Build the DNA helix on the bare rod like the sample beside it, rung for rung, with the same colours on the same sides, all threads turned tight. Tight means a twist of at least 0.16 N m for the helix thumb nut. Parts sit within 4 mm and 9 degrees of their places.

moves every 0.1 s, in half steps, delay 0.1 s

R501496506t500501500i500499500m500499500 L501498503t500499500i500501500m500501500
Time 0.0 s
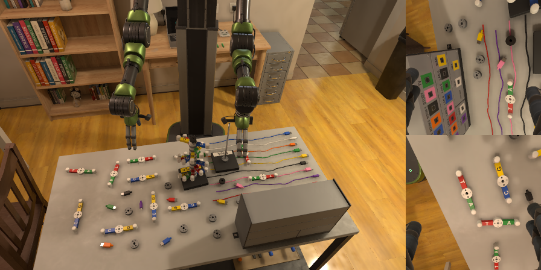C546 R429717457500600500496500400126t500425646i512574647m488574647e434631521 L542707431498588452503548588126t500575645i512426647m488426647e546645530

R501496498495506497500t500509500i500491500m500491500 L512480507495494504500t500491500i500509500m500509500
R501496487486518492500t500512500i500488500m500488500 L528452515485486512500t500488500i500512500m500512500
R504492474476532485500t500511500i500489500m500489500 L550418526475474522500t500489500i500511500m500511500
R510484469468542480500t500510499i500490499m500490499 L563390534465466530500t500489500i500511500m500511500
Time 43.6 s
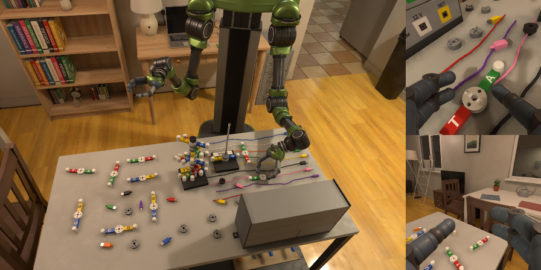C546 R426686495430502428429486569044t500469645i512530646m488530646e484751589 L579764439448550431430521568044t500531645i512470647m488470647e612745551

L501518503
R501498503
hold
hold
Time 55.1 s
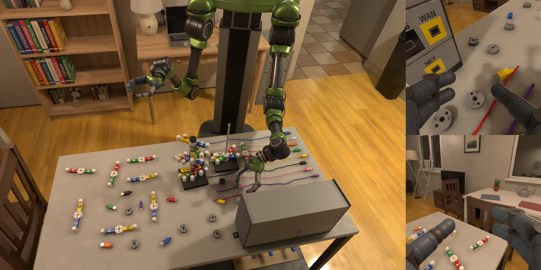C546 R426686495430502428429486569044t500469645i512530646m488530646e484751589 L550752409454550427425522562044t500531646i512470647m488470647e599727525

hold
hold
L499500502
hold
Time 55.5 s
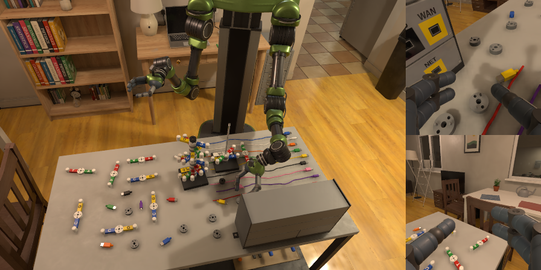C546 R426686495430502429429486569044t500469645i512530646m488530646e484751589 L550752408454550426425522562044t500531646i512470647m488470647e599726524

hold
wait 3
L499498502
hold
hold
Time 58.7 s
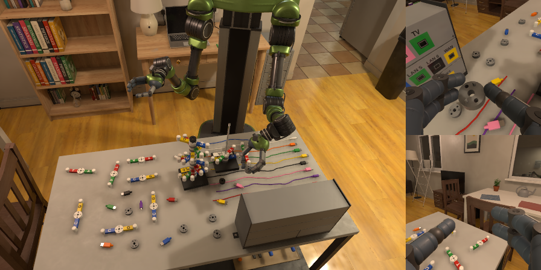C546 R426686495430502429429486569044t500469645i512530646m488530646e484751589 L555722425460550424421522557025t500521645i512482645m488476647e600734532

L525378593500470500500i500502500m500511497
L515382598500462500500t500493498
L492396608500450500500
L466416617500440500500t500494499m500509498
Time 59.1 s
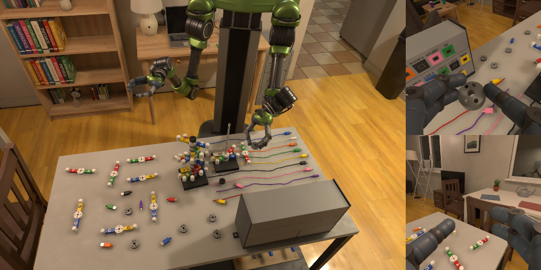C546 R426686495430502429429486569044t500469645i512530646m488530646e484751589 L559701441475550417411523541024t500521645i512484645m488476647e597735535

L440446621500436500500t500495499i500499500
L422468619499438502500t500496499m500508498
L411490614499442502500t500497500i500497501m500507499
L407502610499446502500t500498500i500497501
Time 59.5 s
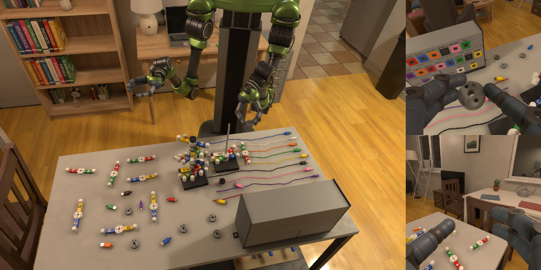C546 R426686495430502429429486569044t500469645i512530646m488530646e484751589 L549692461506550414403522506024t500521645i512483645m488476647e579737544

L416508594500456500500t500499500m500506499
L432508576500468500500i500498501
L460504546i500498501m500504499
Lt500499499
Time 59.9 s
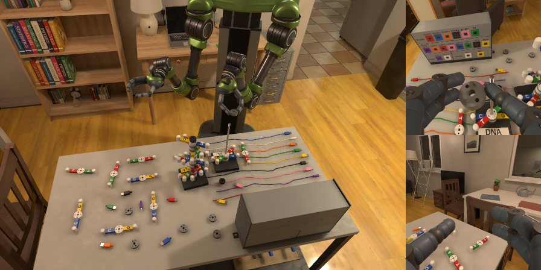C546 R426686495430502429429486569044t500469645i512530646m488530646e484751589 L535693477527550418404522482027t500522646i512480646m488476647e567737555

L500500504500498500500i500498500m500503499
hold
Lt500497500i500500499m500504499
L501498498t500494498i500503499m500507498
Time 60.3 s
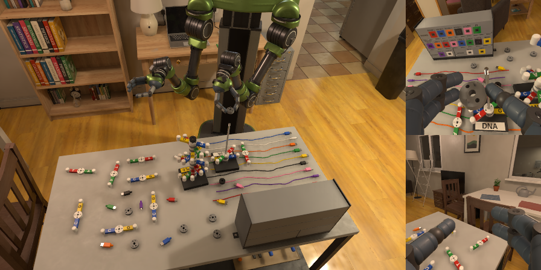C546 R426686495430502428429486569044t500469645i512530646m488530646e484751588 L534694478529550418404522480029t500523645i512479646m488477647e567737555

L500500477t500490497i500506498m500509497
L498502450t500490497m500510497
L496504430t500492498
L496502427t500494498i500501500m500509497
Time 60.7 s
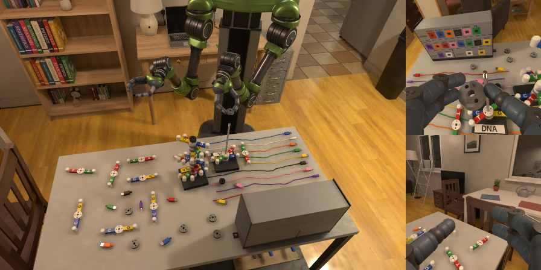C546 R426686495430502429429486569044t500469645i512530646m488530646e484751589 L533694472529550418405522480024t500520645i512484644m488476647e567735552

L497502444t500496499i500499501m500509498
L500500465t500497499i500498501m500508498
L500504484i500498501m500507499
L503508495t500498500i500498501
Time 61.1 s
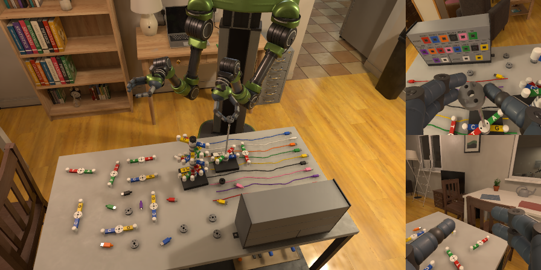C546 R426686495430502428429486569044t500469645i512530646m488530646e484751589 L533695463529550418405522480025t500521645i512483645m488476647e567734548

L503510499
L503510502i500498500
L502508501t500498499i500498500m500505498
L503506502i500498500
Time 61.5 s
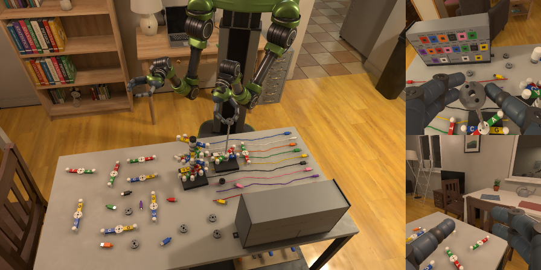C546 R426686495430502429429486569044t500469645i512530646m488530646e484751589 L533697462529550418404522480026t500522646i512481646m488477647e568735549

L501506503t500498500i500498501m500504499
L502506504t500496499i500499500m500505499
Lt500493498i500503499m500507498
Lt500492498i500504499m500509498
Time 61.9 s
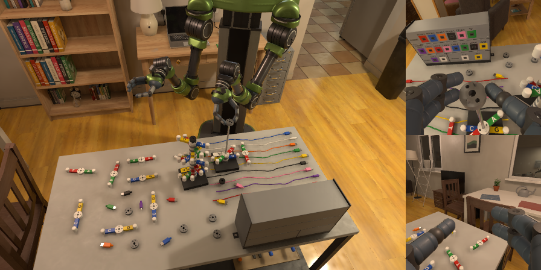C546 R426686495430502429429486569044t500469645i512530646m488530646e484751589 L533698462529550418404522480027t500522646i512479646m488477647e569735549

Lt500493498m500508498
Lt500495499i500501500m500507498
Lt500499500i500497501m500505499
hold
